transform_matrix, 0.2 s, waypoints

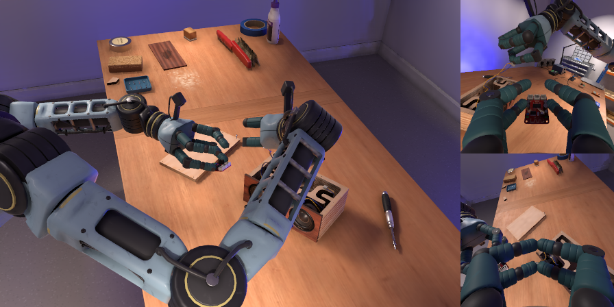R 493 -395 212, 52 58 -62, 62 -76 -19, 0, tips 19 -6 108, 19 7 109, -19 7 109, -19 -7 109. L 420 -326 184, -8 -99 -7, -97 6 23, 19, tips 19 18 129, 19 -16 129, -19 -24 131, -19 23 131. Camera -202 -676 779, 68 35 -64, 47 -88 2
right matrix: 0.585 0.623 0.520 0.493 0.289 -0.759 0.583 -0.395 0.758 -0.190 -0.624 0.212; gripper: 0.000; thumb: 0.019 -0.006 0.108; index: 0.019 0.007 0.109; middle: -0.019 0.007 0.109; ring: -0.019 -0.007 0.109
left matrix: 0.228 -0.970 -0.082 0.420 -0.086 0.064 -0.994 -0.326 0.970 0.234 -0.069 0.184; gripper: 0.019; thumb: 0.019 0.018 0.129; index: 0.019 -0.016 0.129; middle: -0.019 -0.024 0.131; ring: -0.019 0.023 0.131

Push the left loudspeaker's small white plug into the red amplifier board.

right matrix: 0.494 0.744 0.450 0.474 0.264 -0.621 0.738 -0.387 0.828 -0.246 -0.504 0.215; thumb: 0.019 -0.005 0.107; index: 0.019 0.006 0.108; middle: -0.019 0.004 0.107; ring: -0.019 -0.004 0.107
left matrix: 0.228 -0.970 -0.081 0.420 -0.086 0.063 -0.994 -0.326 0.970 0.234 -0.069 0.184; thumb: 0.019 0.019 0.129; index: 0.019 -0.017 0.129; middle: -0.019 -0.016 0.129; ring: -0.019 0.016 0.129
